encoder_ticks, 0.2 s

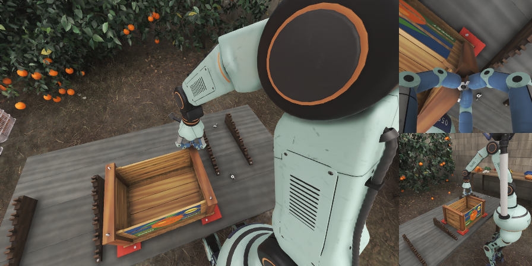R joints -14 13 117 -1 43 96, 395 102 183, 1 2 -100, 14 -99 -2, 10, tips 0 -15 132, 10 5 132, -11 7 132. Torso joints 277. Base. Head -18 52. Camera 44 186 721, 59 -20 -79, -32 -95 0
1893,2194,3374,2035,2532,3144,10,0,-15,132,10,5,132,-11,7,132,277,0,0,2048,1838,2638

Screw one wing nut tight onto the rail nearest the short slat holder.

1889,2190,3380,2028,2524,3473,0,0,-9,128,4,2,128,-6,0,128,277,0,0,2048,1839,2638
